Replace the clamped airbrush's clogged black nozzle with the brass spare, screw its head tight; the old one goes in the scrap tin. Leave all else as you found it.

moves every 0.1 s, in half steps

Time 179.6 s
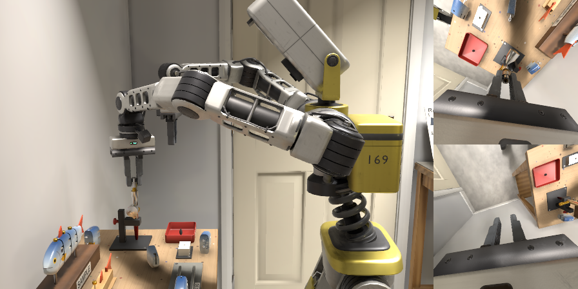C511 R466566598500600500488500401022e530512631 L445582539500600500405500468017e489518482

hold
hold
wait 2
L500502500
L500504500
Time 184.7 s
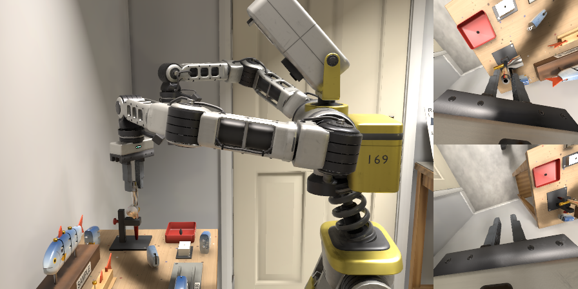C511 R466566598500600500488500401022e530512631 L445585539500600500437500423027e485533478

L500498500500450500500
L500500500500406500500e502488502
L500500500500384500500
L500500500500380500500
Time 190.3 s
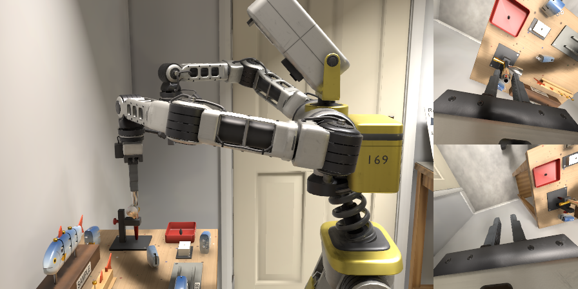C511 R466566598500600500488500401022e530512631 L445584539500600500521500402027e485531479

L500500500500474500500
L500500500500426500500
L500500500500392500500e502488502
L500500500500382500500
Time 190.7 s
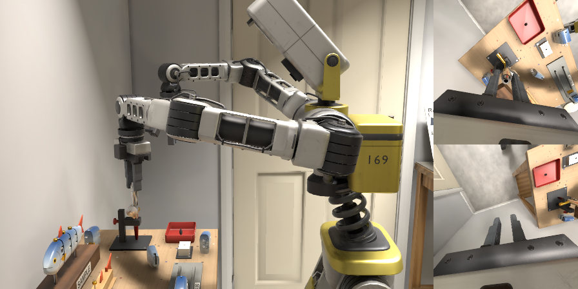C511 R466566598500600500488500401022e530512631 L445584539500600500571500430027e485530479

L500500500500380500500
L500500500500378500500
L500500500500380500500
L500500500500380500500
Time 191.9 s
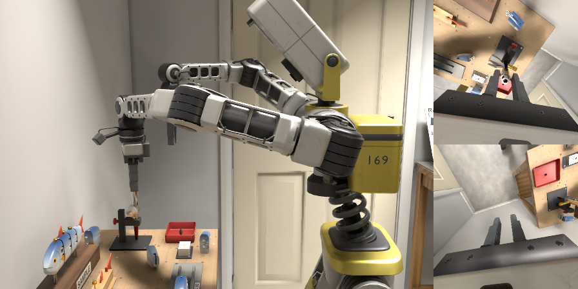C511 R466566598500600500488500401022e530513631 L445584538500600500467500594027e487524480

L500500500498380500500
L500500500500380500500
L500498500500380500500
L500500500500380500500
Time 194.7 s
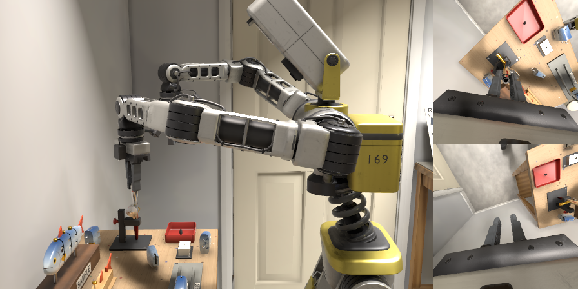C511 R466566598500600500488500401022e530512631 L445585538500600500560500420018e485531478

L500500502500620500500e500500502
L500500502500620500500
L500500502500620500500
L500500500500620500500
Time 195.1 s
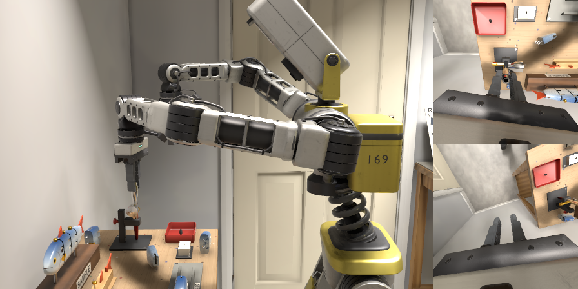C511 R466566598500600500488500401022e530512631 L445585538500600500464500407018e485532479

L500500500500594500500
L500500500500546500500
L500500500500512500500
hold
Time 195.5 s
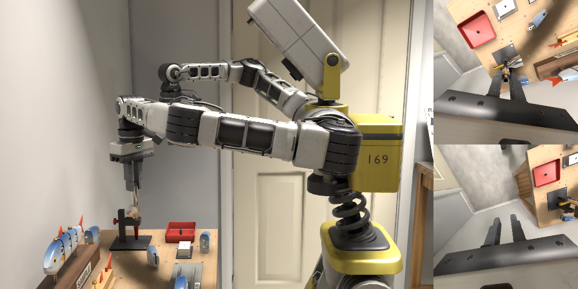C511 R466566598500600500488500401022e530512631 L445585539500600500437500422018e485532478

hold
L500500500500500500510
L500500500500500500508
hold
hold
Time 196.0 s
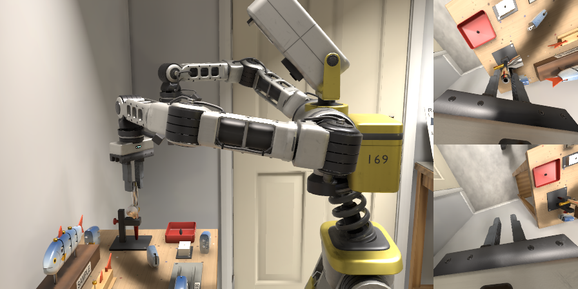C511 R466566598500600500488500401022e530512631 L445585539500600500437500422026e485532478

L500500500500474500500
L500500500500430500500
L500500500500400500500
L500500500500390500500
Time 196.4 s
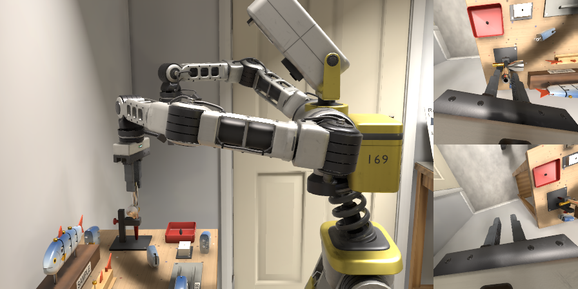C511 R466566598500600500488500401022e530512631 L445585539500600500476500403026e485532478

L500500500500388500500
L500500500500388500500
L500500500500388500500e502490502
L500500500500388500500
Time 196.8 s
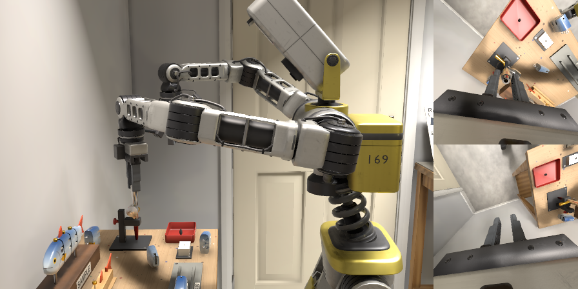C511 R466566598500600500488500401022e530512631 L445585539500600500556500417026e485531479

L500500500500388500500
L500500500500388500500
L500500500500388500500
L500500500500388500500
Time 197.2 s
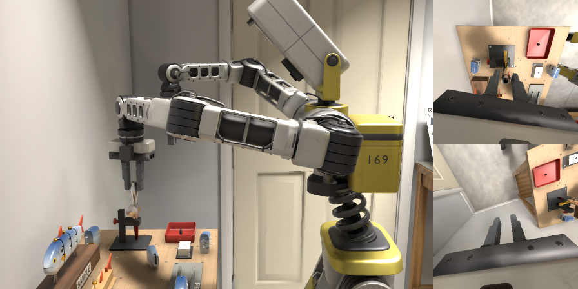C511 R466566598500600500488500401022e530512631 L445585539500600500599500486026e485529479

L500500500500388500500
L500500500500388500500
L500500500500388500500e504484501
L500500500500388500500
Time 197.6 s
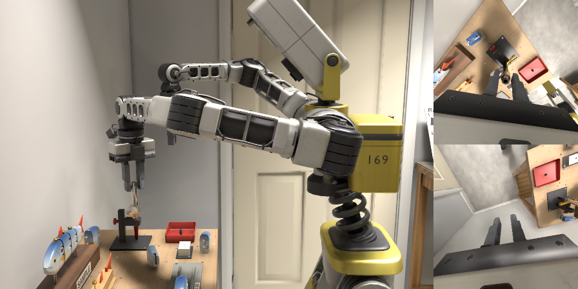C511 R466566598500600500488500401022e530512631 L445585539500600500577500564026e486528479

L500500500500388500500
L500500500500388500500
L500500500500388500500
L500500500500386500500
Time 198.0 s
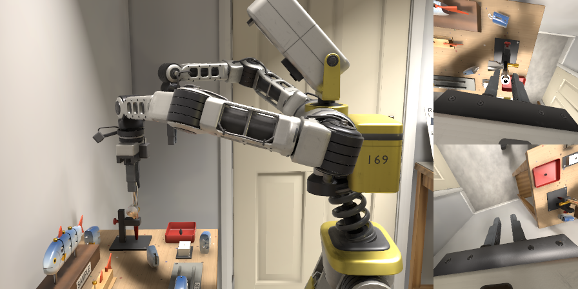C511 R466566598500600500488500401022e530512631 L445585539500600500504500600026e486525480

L500500500498388500500
L500500500498388500500
L500500500500388500500
L500500500500388500500
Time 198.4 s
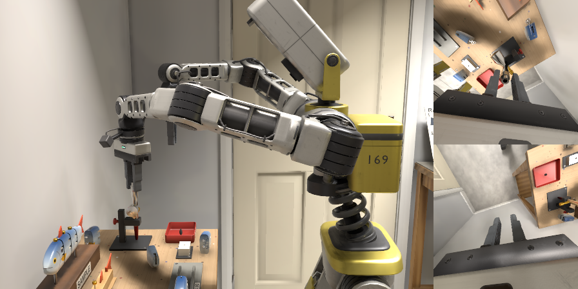C511 R466566598500600500488500401022e530512631 L445585539500600500428500570026e487524480

L500500500500412500474
L500500500500456500500
hold
hold
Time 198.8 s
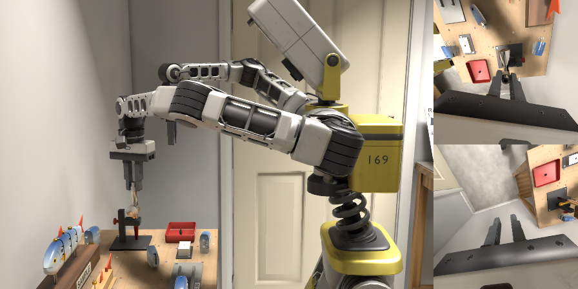C511 R466566598500600500488500401022e530512631 L445585538500600500407500536018e487523481

L500500500500526500500
L500500500500570500500
L500500500500602500500
L500500500502612500500
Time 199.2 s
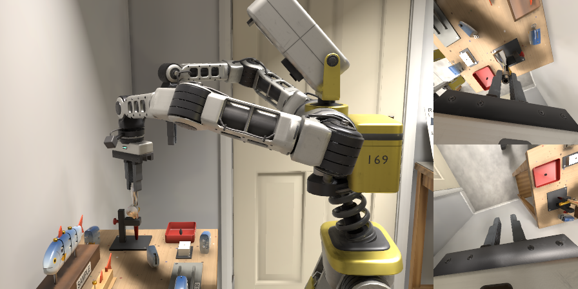C511 R466566598500600500488500401022e530512631 L445585538500600499431500573018e487524480

L498500500502612500500
L498500500500612500500
L498500500500612500500
L498500500500612500500e500502500
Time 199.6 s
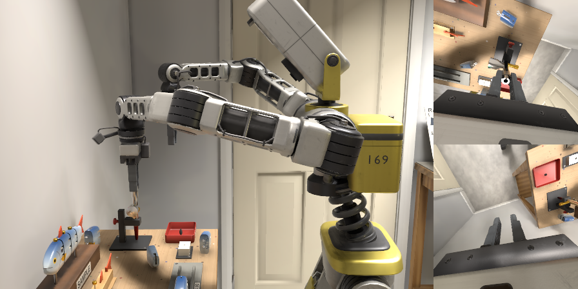C511 R466566598500600500488500401022e530512631 L445585538500600500497500600018e486526480

L498500500500612500500
L498500500502612500500
L498500500502612500500
L498500500500612500500
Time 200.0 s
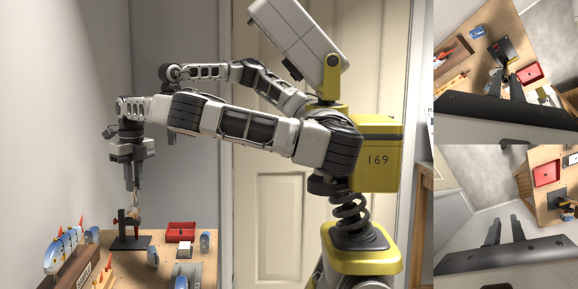C511 R466566598500600500488500401022e530512631 L445585538500600500579500561018e486528479

L498500500500612500500
L500500502502612500500
L500500500502612500500
L500500500500612500500
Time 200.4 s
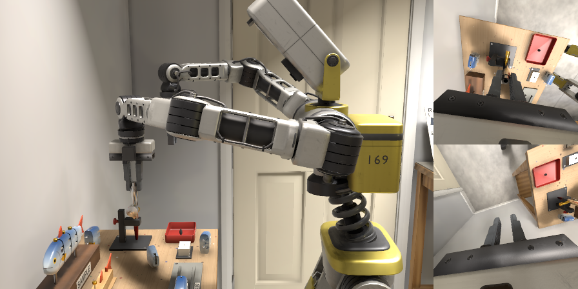C511 R466566598500600500488500401022e530512631 L445585538500600500600500492017e485530479

L500500500500612500500
L500500502500612500500
L500500502500614500500
L500500502500614500500
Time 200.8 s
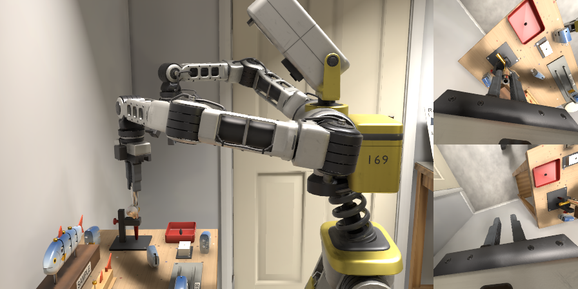C511 R466566598500600500488500401022e530512631 L445585539500600500553500415019e485531479

L498500500500588500500
L498500500500544500500
hold
hold
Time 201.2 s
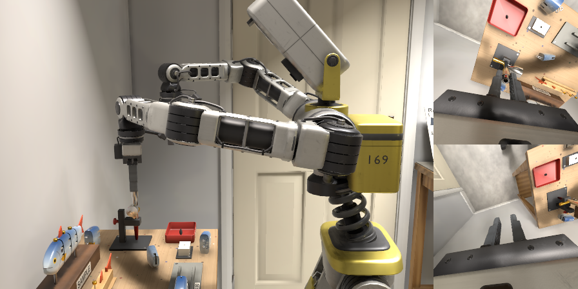C511 R466566598500600500488500401022e530512631 L445585538500600500517500401017e485532479

L500500502500550500500
L500500502500596500500
L500500500500614500500
L500500500500606500500
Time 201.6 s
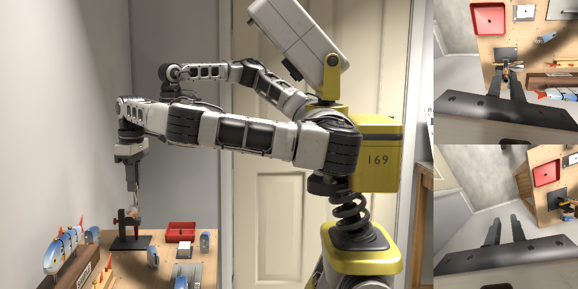C511 R466566598500600500488500401022e530512631 L445585539500600500462500407018e485533478

L500500500500566500500
L502500500500526500500
hold
hold
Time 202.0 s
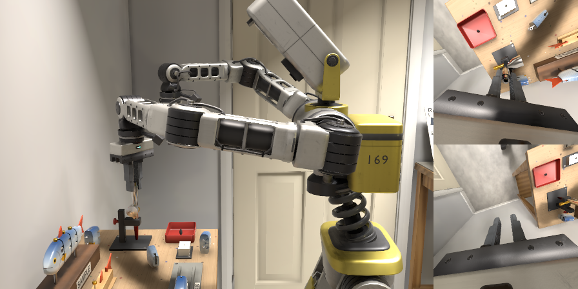C511 R466566598500600500488500401022e530512631 L445585539500600500438500422018e485533478

L502500500500504498513
hold
L502500500500502500500
hold
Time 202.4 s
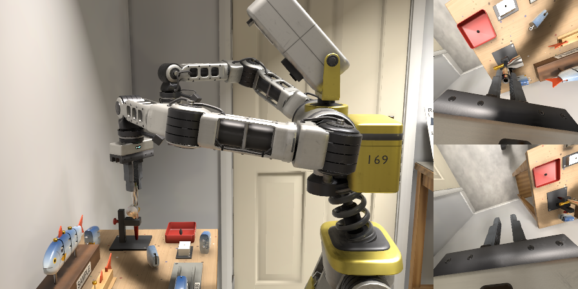C511 R466566598500600500488500401022e530512631 L445585539500600500438500422018e485533478

hold
hold
L498496498
L498486500
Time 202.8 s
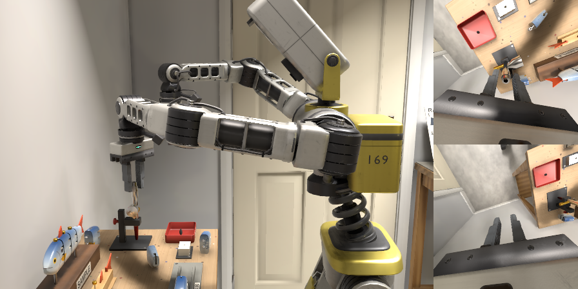C511 R466566598500600500488500401022e530512631 L445584538500600500437500422031e485533478

L500468500
L500452500
L505436495
L517424488e508454487
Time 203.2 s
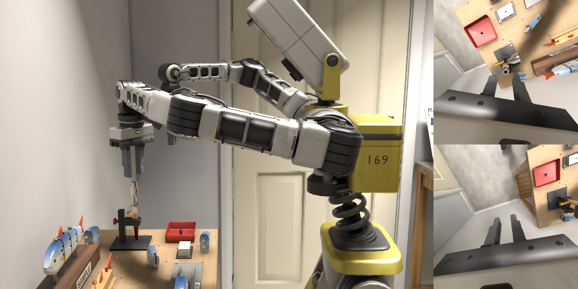C511 R466566598500600500488500401022e530512631 L445575538500600500437500422031e486528479

L535428472
L557448453
L564466446
L560474450
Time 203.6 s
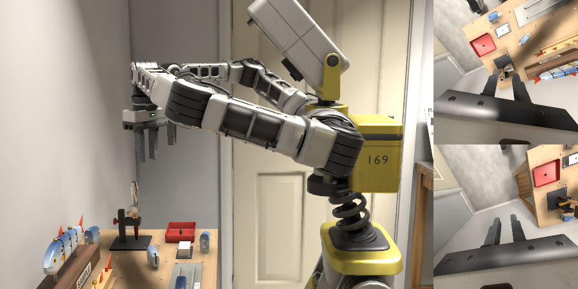C511 R466566597500600500488500401022e530512631 L457562528499600500437500422031e487521465

L546480462
L531488476
L517494488
hold
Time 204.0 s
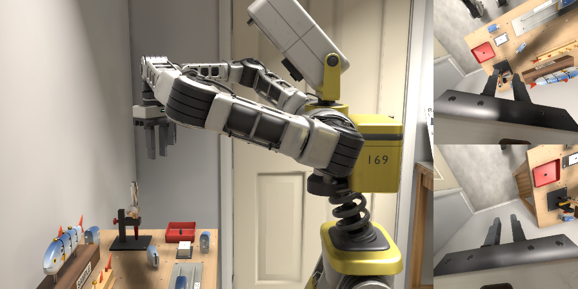C511 R466566598500600500488500401022e530512631 L463560524500600500437500422031e488519457

L502500498
hold
hold
hold
hold
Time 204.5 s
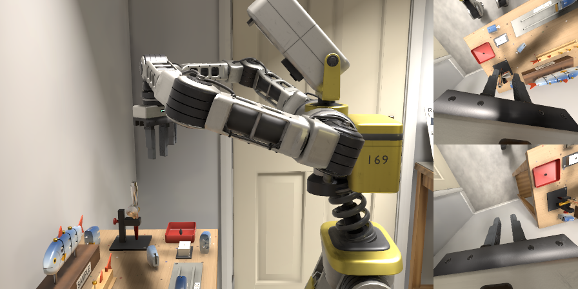C511 R466566598500600500488500401022e530512631 L463560524500600500437500422031e488519457

hold
hold
hold
hold
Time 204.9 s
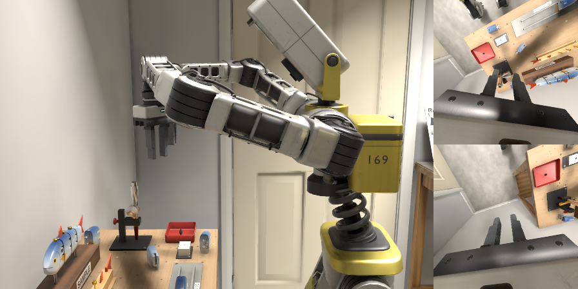C511 R466566598500600500488500401022e530512631 L463560524500600500437500422031e488519457

done
